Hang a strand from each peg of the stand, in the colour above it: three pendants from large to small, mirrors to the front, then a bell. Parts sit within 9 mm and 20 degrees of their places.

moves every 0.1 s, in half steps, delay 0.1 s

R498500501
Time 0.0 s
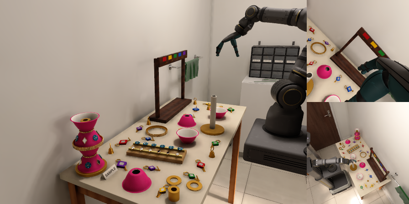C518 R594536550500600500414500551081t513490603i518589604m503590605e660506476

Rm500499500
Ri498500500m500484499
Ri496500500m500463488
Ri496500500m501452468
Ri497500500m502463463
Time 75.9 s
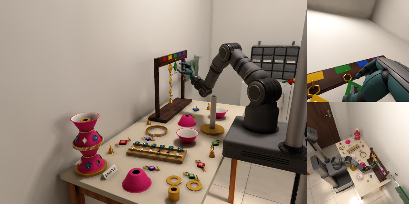C518 R540559606406471516531443576028t513511605i512566605m506537558e593531536

R492500419421496462500m500500503
R488504414418498461500
R486506405417500462500m500500501
R488508401417504462500
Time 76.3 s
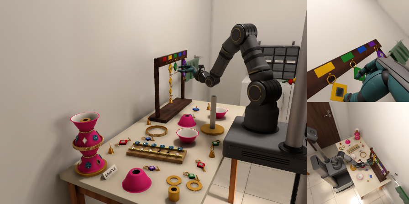C518 R539560592402502521520479596025t513514605i512565605m506537561e600510515

R493512393417508460500
R495516386419510458500
R503522383422512459500
R508526384424516459500
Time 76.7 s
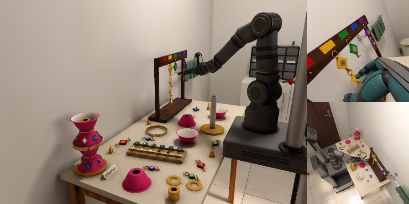C518 R538564570408537515526528592025t513514605i512565605m506537562e614500485

R519534378426520458500
R526542371425522456500
R535550366424522455500
R542556369424524452500
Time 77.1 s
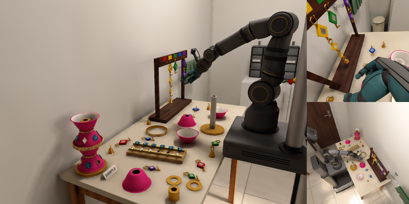C518 R542570551420560506545553572025t513514605i512565605m506537562e621501479

R549564376426524448500
R554570382430526443500
R557578390433526440500
R561584394438526437500
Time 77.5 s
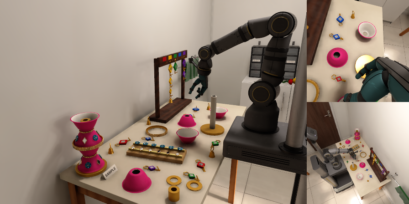C518 R553584525445582483575557533025t513514605i512565605m506537562e619501481

R561594402445524434500
R562600409451522432500
R559610416461518432500
R554616422468514434500
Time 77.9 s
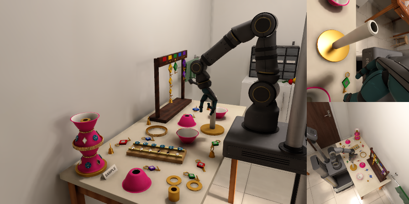C518 R565602508476590462596528507025t513514605i512565605m506537562e603502491

R542610439478508444500e372552563
R529594458485506454500
R514562479493502470500
R507532492
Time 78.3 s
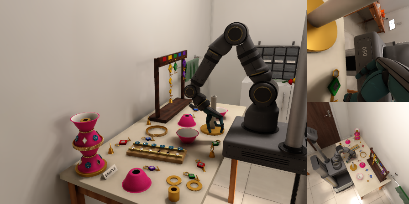C518 R572619498502588453600498501025t513514605i512565605m506537562e583511501

hold
hold
hold
hold
hold
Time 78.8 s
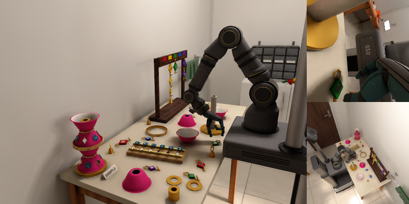C518 R572620498503588453600497501025t513514605i512565605m506537562e581512501

R495516496
R491532494501502502500
R490542493
R491540494
R495532496
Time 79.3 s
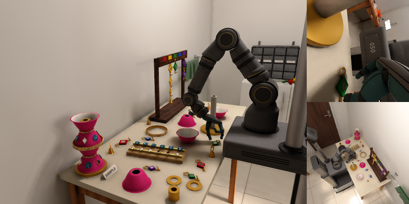C518 R571625497503588453600497500025t513514605i512565605m506537562e578514502

R497522500t500503500i500497500
R498512501t500505500i500495500
R501506502t500505500i500495500
Rt500505500i500494500
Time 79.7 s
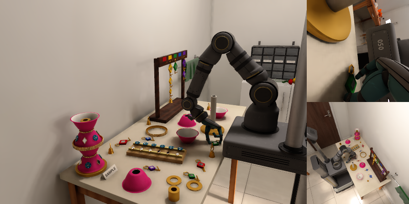C518 R570630497502588453600497500020t513517605i512562605m506537562e575517504

Rt500505500i500494500
Rt501505500i501494500
Rt501506500i501494500
Rt501505499i500496499
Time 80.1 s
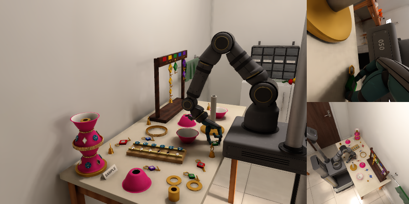C518 R570630497502589453600498500015t512519605i513557606m506537562e575517504

Rt502509498i501492498m500500498
Rt502512496i502489496m500500497
R498498501498500501500t502507498i501494498
R500486500499500506500t501505499i500496499m500500497
R498470504500498513500
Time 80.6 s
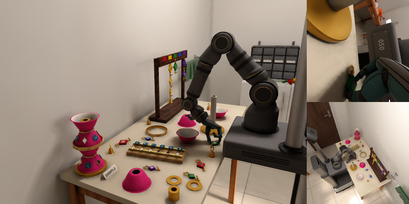C518 R570630497502588453600498500014t512520604i513556605m506537560e575517504

R486452515502496529500m500500497
R468440531504494542500
R442432556507490552500
R423430578510488557500
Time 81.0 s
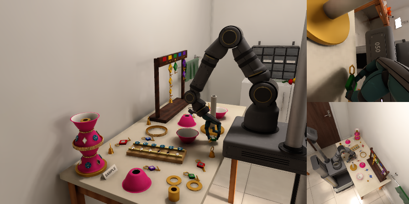C518 R566621500487588454599516503014t513520604i512557605m506537556e588508499

R412434599516484561500
R415440611522482563500i501494499
R421446622530478563500t500507499i501493498
R430448627538476564500i501492498m500500499
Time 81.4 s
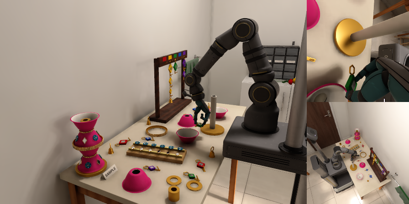C518 R551610517459582460585550516014t513520604i512556605m506537556e597504497

R442450633548474561500t500509498i501491498m500500498
R452452636559472558500t501510498i502491498
R463452640567472552500t501512497i502490497m500501498
R474452642574472545500
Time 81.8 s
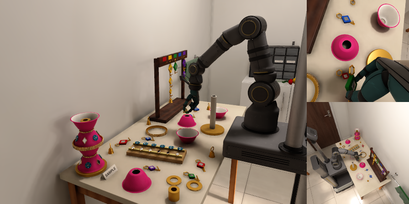C518 R540600541436572474558568546014t512520604i513556605m506537554e602503495

R487452642580474537500
R496452638584478529500i501489497
R504454632587484520500
R511454624590490513500
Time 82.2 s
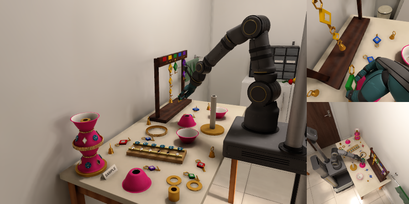C518 R537592563424565493536551578014t512521604i513556605m506538553e604503497

R513456615591494504500e484512539
R515458606592498499500
R514458599591506492500
R514460592590512487500
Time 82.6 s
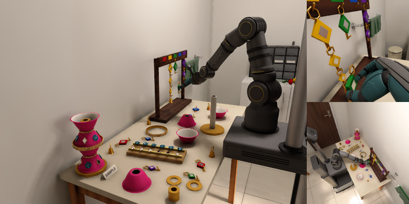C518 R539583587422556526530497595014t512521604i513556605m506538553e600505505

R510462587585516484500
R508466581577520482500
R499476568561520484500
R491486552546518488500
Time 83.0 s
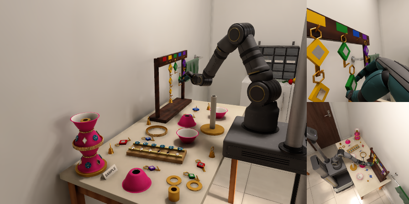C518 R541575604431542559536449579014t512521604i513556605m506538553e591512514

R490494530527512492500
Rt500509498i501491498m500500499
R498500504504502499500t500505499i501494499
Rt500504499i501495499m500499501
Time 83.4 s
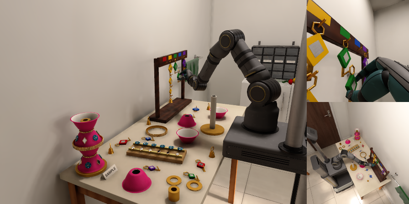C518 R540574609437535569538436567014t512521604i512556605m506538553e588516518

Rm500499502
Rm500499503
R496502501503498500500
R491506504504498502500
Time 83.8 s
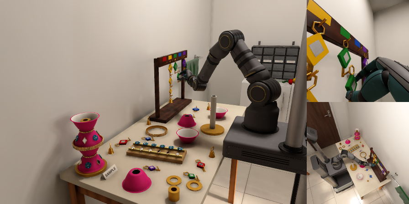C518 R540574609437535570538436566014t512520604i513556605m506537554e587516518

R481514512504498502500
R475518514
R478518511
R485514506
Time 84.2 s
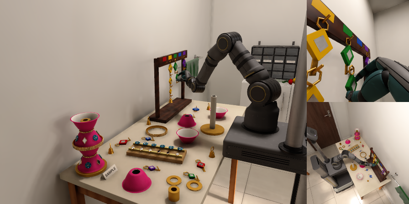C518 R537576611436532570538435565014t512520604i513556605m506537555e585520521

R492508503
hold
hold
hold
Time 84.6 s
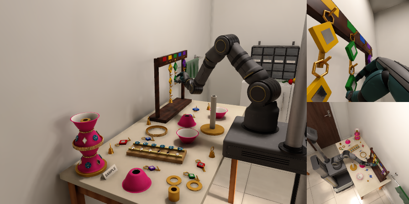C518 R536578612436532570538435565014t512520604i513556605m506537555e584521521

R500500500t500504499i500496499
R500502500t500501500i500499500
Rt500499500i500501500
R503502500i500501500
R514498495494496502500t500498500i500502500
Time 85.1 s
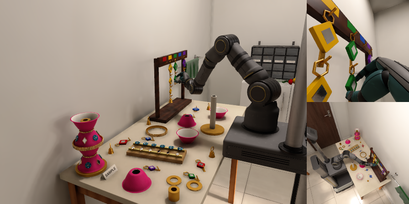C518 R536578612436532570538435565015t512519604i513558606m506537556e584521521

R526494485488494504500t500497500i500502500
R538484464476488511500t500495500i500506500m500500501
R542476443464484515500t500499500i500502500m500500504
R535466416444478519500t501501500m500500505
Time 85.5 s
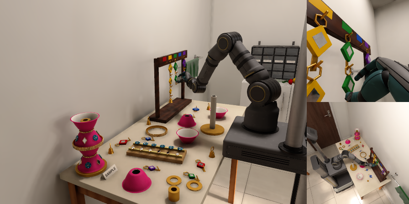C518 R539577609433535565537440571019t512517604i513560606m506537556e587517519

R526462398431476522500m499500505
R516462381423476520500
R509470378422480516500
R505480394433486510500m500500501
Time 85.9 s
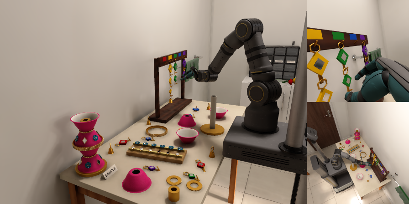C518 R544571592420545540531475592019t513517604i513561605m505537561e603504502

R502488419448492504500
R499494436458496501500
R498494441464496499500
R497494440464496499500
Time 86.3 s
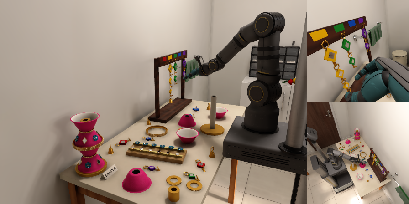C518 R545569574416551517526510596019t513517604i513561606m505537562e613500486

R498496437464498499500
R495502434462500499500
R494506429460500497500
R492506416455500494500
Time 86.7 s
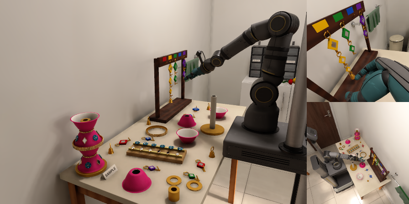C518 R544568561416554503525534591019t513517604i513561606m505537562e630502486

R490510390444502489500
R489516366437504482500e546516518
R487522350432506476500e523510518
R486526348436508471500e496500518
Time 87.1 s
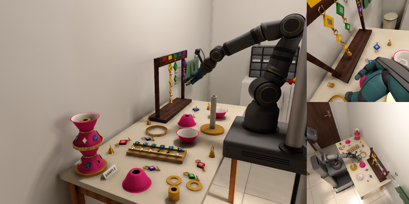C518 R543570544418557489528556578019t513517604i513561606m505537562e637505487

R485530349439510466500e471492514
R483536350446512461500e448484511
R483542350449514456500
R483546350455514454500
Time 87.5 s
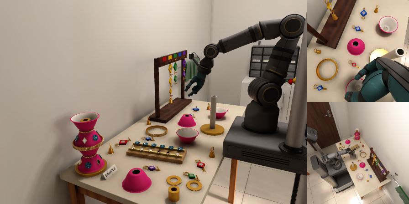C518 R541577514431565469548574547019t513517604i513561606m505537562e631503490

R483552353460514450500
R484556355466514448500
R482558356470512447500
R482562356475512446500
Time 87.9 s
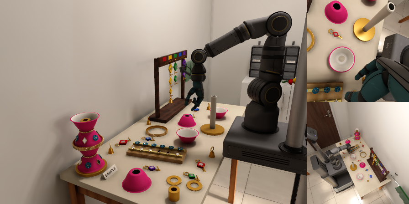C518 R539586487449575459573563526019t513517604i513561606m505537562e613501487

R483568358482510446500
R483574360486510445500
R484578362491508444500
R484584365494506445500
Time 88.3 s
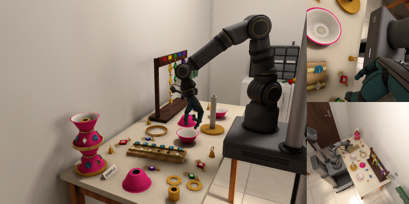C518 R537598462473584453591538515019t513517604i513561606m505537562e589506478

R485592369498504447500e374594425
R488596387501504452500
R490592417503502460500
R496574451501502472500
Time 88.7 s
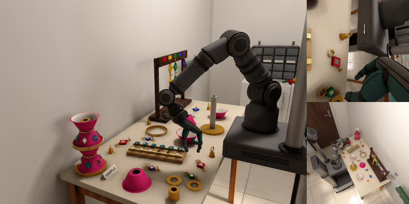C518 R535611442497588453599510513019t513517604i513561606m505537562e573518468

R497546480
R500518493498500494500
R500504500
hold
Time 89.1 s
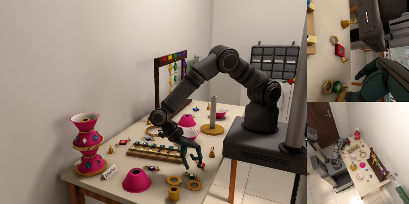C518 R535621436508588454599497513019t513517604i513561606m505537562e564529464

hold
hold
R496514501500502500500
R490528500500504500500
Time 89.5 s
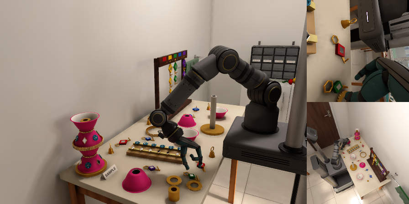C518 R535621436509588454599497513019t513517604i513561606m505537562e564529464

R489540498
R490538500498504501500
R496530501
R498518501t500502500i500497500
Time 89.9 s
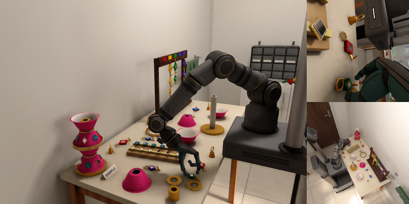C518 R533628435507588453599497510019t513517604i513561606m505537562e561534463

R501510502t500505500i500494500
R501506502
Rt500504500i500494500
Rt500504500i500494500
